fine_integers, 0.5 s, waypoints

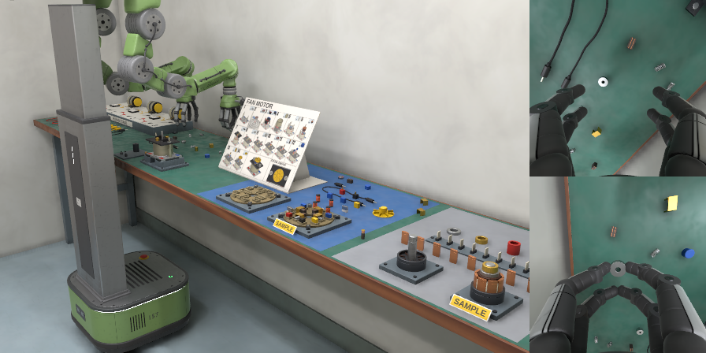R 481 -155 100, 1 0 -100, -99 -15 -1, 17, tips 19 -16 147, 18 17 146, -18 6 143, -18 -6 143. L 406 98 101, 0 1 -100, 87 50 1, 94, tips 18 57 147, 18 -54 147, -18 -54 147, -18 54 147. Base. Camera -908 -2133 641, 59 75 -30, 78 -63 -2
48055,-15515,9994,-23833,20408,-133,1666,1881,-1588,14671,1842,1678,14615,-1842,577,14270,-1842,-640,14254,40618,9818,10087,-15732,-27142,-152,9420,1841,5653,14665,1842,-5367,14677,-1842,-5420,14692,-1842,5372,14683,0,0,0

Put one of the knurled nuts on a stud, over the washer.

48071,-20165,10901,-22911,21575,-8,185,1875,-400,14225,1842,-84,13923,-1842,-17,14017,-1842,-86,13999,38070,6786,7597,-17951,-25756,2,5923,1841,4174,14663,1842,-3126,14673,-1842,-3190,14687,-1842,3145,14679,-6,8,1
